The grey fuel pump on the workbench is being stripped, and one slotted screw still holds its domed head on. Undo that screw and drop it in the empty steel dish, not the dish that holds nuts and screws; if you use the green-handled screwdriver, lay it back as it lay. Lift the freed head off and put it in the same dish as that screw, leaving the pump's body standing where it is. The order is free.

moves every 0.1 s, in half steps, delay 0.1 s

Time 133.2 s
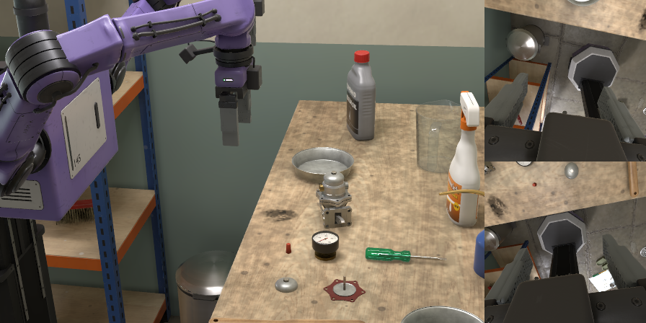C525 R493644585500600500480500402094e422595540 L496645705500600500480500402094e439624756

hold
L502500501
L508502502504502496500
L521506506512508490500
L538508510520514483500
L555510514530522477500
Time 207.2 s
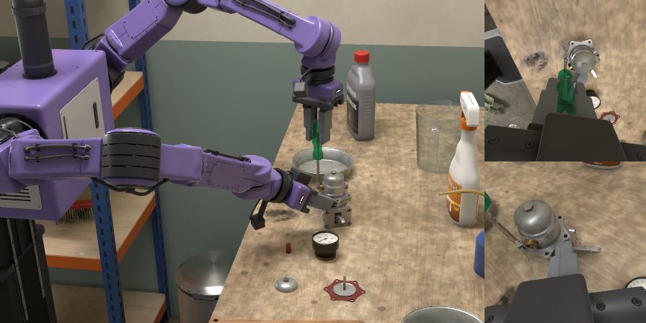C525 R538704625573553542550499414000e452636543 L533673638500600500583500444023e467602686

L504504500500498500500
hold
hold
R500506500 L504494500
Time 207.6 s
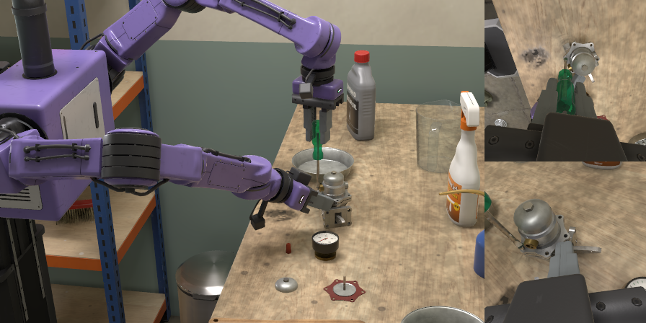C525 R538704625573553542550499414000e452636543 L533673638500600500586500450023e467602685

R498494499 L504486500
R493482496 L502476501e498496508
R484470492 L497474501
R469462482 L490472502
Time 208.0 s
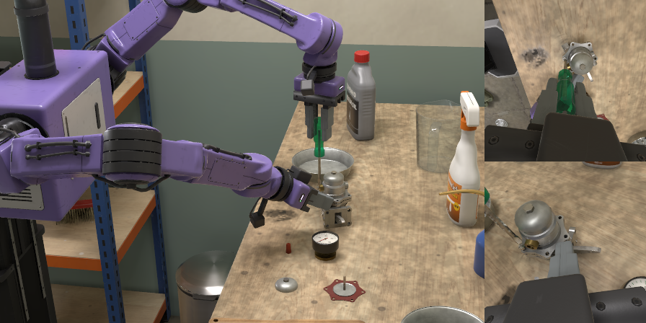C525 R538703624573554542550500414000e451634544 L534671638500600500586500449023e466601685

R456460476500500500540 L486474502500498500500
R453458469501502498540e466476452 L483480494500492500500
R453454469503506495540 L484486483500482500500
R455446469505512489540 L487494464500468500500
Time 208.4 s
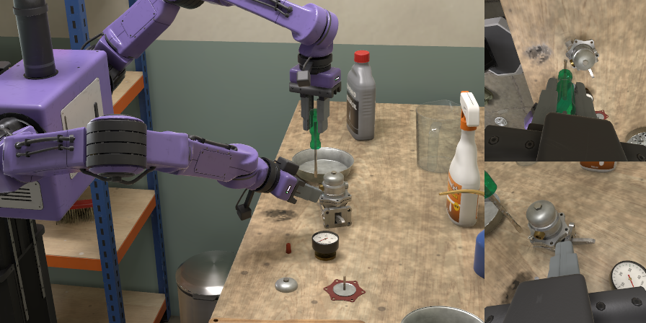C525 R531696620573554542550500413000e447628538 L532666638500600500588500452023e465600687

R457438469508516484540 L488500449500454500500
R462430469511520479540 L489504438500444500500
R464426469510524476511 L489508434500440500500
R466424470511526474500 L491508433498438499500
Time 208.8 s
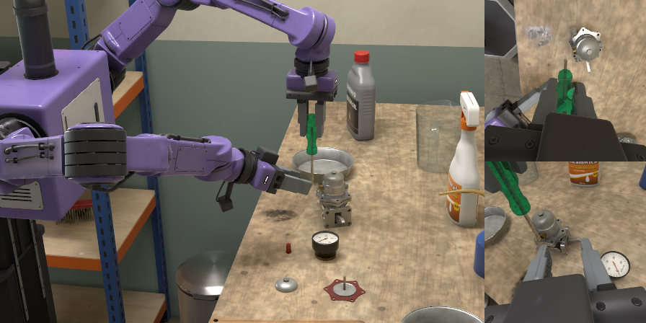C525 R523685615582545536541499409042e440626529 L529666629500600500597500477023e463599680

R467426472511524474500e476494477 L491508433498438499500
R476448481509518482500e484498483 L491508433498438499500
R491474491 L490508435500442500500
R520500505 L494506454500458500500
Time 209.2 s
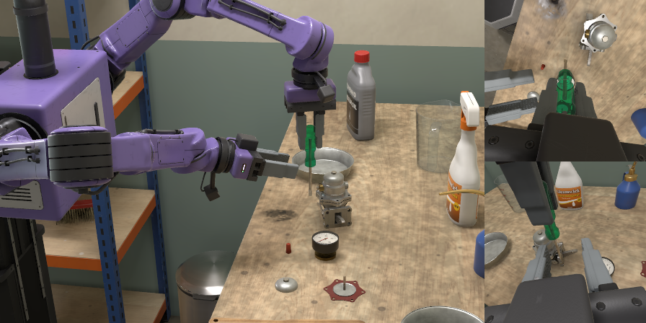C525 R518674610591532527529500404042e436625525 L528668617500600500599500515023e462602670

R545514514 L498504477
R561522522
R561522522
R542516514
